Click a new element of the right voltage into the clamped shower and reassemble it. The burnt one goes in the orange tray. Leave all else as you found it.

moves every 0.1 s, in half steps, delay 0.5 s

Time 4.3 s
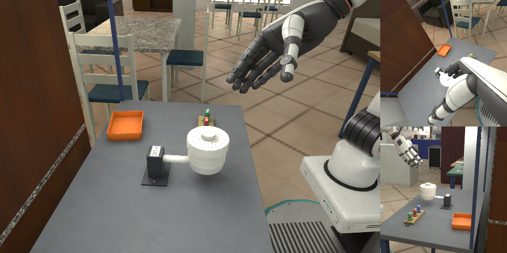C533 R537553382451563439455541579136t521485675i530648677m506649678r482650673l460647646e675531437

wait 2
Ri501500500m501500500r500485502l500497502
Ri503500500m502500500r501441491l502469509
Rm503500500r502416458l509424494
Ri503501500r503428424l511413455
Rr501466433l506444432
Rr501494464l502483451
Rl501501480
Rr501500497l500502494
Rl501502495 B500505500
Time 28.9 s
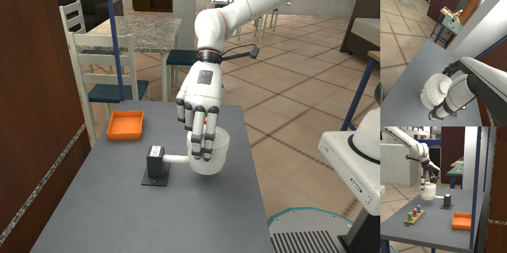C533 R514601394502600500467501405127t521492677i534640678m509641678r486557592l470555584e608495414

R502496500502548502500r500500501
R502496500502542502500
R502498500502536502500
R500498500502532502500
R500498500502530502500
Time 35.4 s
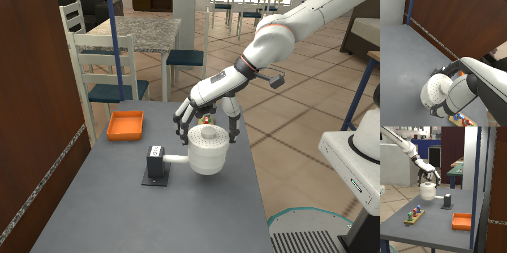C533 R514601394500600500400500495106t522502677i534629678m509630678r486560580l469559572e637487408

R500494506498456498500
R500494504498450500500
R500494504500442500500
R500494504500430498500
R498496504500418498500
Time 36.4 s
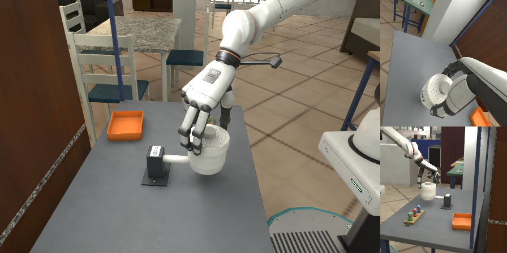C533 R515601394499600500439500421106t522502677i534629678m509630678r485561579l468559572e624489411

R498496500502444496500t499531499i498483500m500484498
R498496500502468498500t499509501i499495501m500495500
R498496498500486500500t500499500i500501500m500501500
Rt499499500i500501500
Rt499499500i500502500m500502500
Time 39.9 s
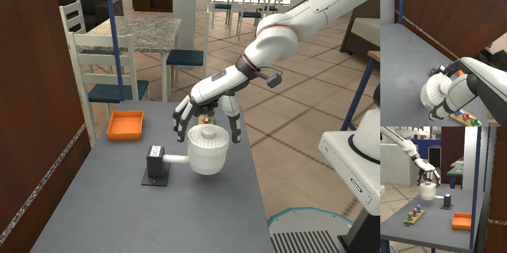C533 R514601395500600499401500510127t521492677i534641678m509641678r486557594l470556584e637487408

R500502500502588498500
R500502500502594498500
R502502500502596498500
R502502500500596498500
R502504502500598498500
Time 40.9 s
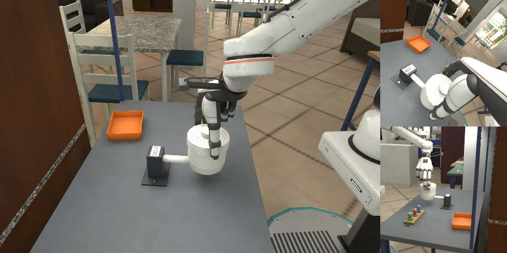C533 R514600395498600500491500600127t521492677i534641678m509641678r486557594l470556585e614494396

R504502502496596498500
R502502502496596498500
R502500500496588498500
R502500500496572500500
R504498500496550500500t500503500i500495500m500496500
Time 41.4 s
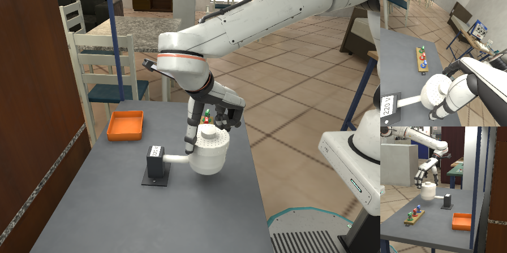C533 R514600395499600501573500568127t521492677i534641678m509641678r486557594l470556585e591507393

R502498500496526500500t500509500i500490500m500490500
R502498498496508500500t500510500i500489500m500489500
R502500500496502500500t500509500i500496500m500495500
Rt500496500i500496500
Rt500512501i499494500m500494499r500500499l500500499
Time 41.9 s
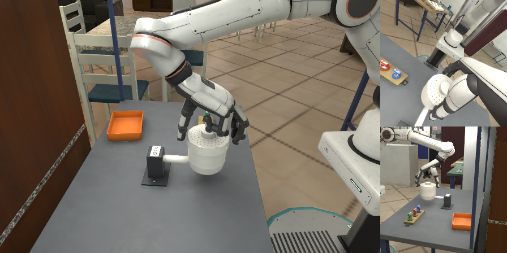C533 R514601395500600502600500497127t521492677i534641678m509641678r486557594l470556585e581516401

R502498500t502529501i499486501m499485499r500500496l501500496
Rt502546498i498479501m499478498
Rr500500496l501501496
R502498498t501543497i499478500m500478498r500500496l501501496
Rr500501496
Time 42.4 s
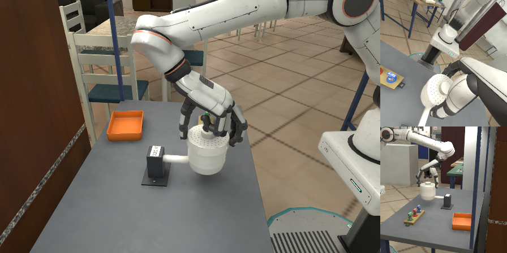C533 R514601395501600500599499489111t521498677i534630678m509632678r486557594l470556584e581516403

Rr500501496l501501497
Rr500501496l500501497
hold
R502498500500498502500r500501496l500501497
R502496500500480502500
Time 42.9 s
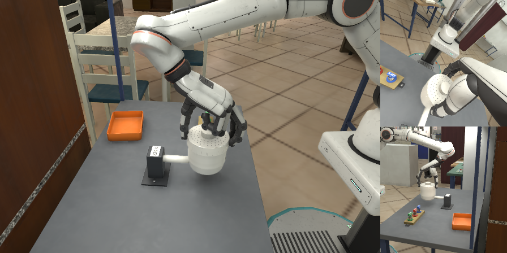C533 R514601395501600500599499489106t522502677i534629679m509630678r486557588l470557579e581516403

R502496500500456500500
R502496498500430500500t500544497r499502498l500501498
R502496498500412502500
R502496498500402502500
R502494498500402502500
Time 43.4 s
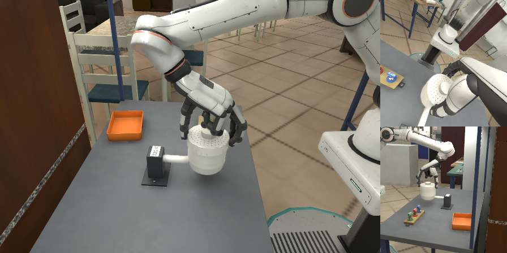C533 R514601395500600500600500491106t522502677i534628679m509630678r486558582l470558574e581516403

R502494496500402502500
R502494496500402502500
R504492496500400502500
R504492498500402502500t498543497r500501499
R504492498498404502500
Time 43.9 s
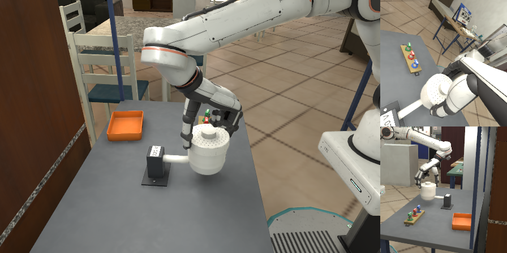C533 R514601395501600499580500560106t522502677i535628678m509629678r486560580l469559572e586511395

R504492498498402502500
R504490498498402502500
R504490498498402502500
R506490500496402502500
R506490500496404502500
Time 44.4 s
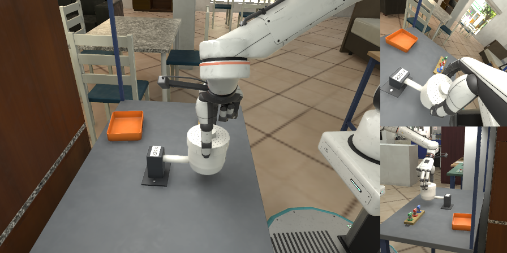C533 R514601395501600500500500600106t522502677i535629678m509630678r486560579l469559572e605498394

R504490502496420502500
R504490502496438500500
R504490502496450500500
R504490502498458500500
R502488502498462500500
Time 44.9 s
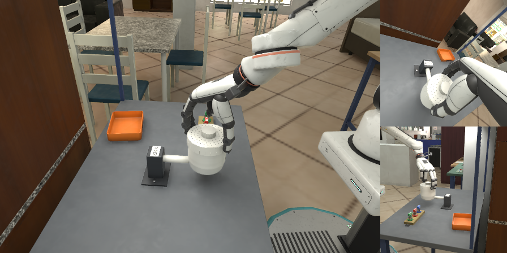C533 R514601395501600501420500560106t521503677i535629678m509630678r486561579l469559572e628488403

R502488502498466498500
R502488504498470498500
R500488504498472500500
R500488504498472500500
R500488504498468498500
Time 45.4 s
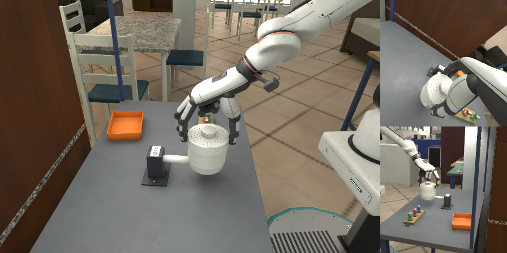C533 R514601394500600501401500512106t521503677i534629678m509630678r486561579l469559572e637487407

R500488504500466498500
R500490504500464498500
R500490504500462498500
R500490506498456498500
R500488506498446498500
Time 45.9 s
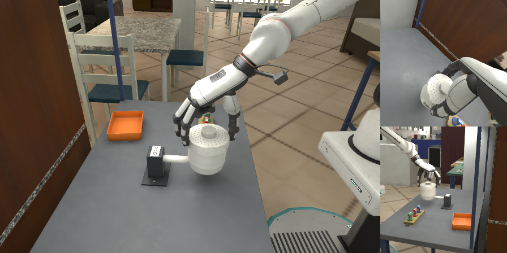C533 R514601394500600500401500483106t521503677i535629678m509630678r486561579l469559572e637487408

R498488504500438498500
R498490504500428498500t501542497i497478500m500477497
R498490504500422498500
R498488504500426498500
R498490502500440498500
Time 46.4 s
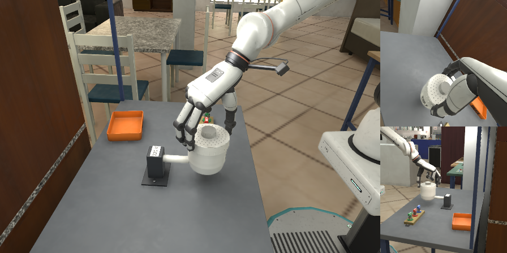C533 R515601394500600500415499448106t521503677i535629678m509630678r486561579l469559572e632488410

R500498502500466496500
R502500502500488496500
hold
hold
R502488502500502500500
